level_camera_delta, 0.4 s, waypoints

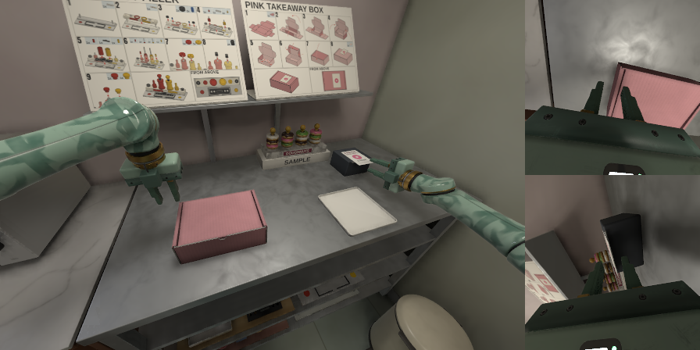R 431 363 580, -36 16 92, 3 99 -16, 32. L -250 316 345, -2 100 8, 97 0 26, 32. Base. Head -18 35. Camera 443, 0 57 82, 100 0 0

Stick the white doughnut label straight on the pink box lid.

R494504519504500501500 L500500500 B500500500
